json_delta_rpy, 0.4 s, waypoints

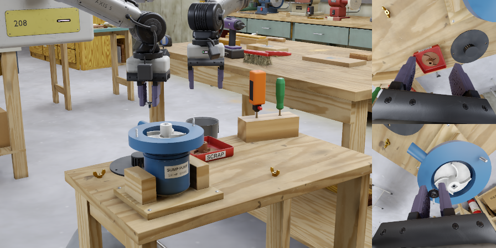R 481 120 238, 0 0 -100, 64 77 0, 19. L 436 313 248, 1 0 -100, -54 -84 0, 64. Base. Camera 1582 -454 526, -82 50 -27, 53 85 -2

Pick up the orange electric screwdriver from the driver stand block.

{"right": {"position": {"x": 47.0, "y": 16.4, "z": -12.1}, "rotation": {"roll": 0.1, "pitch": -0.4, "yaw": 0.0}, "grip": 0.00}, "left": {"position": {"x": -46.8, "y": 91.1, "z": 9.5}, "rotation": {"roll": 0.3, "pitch": -0.2, "yaw": 5.7}}}
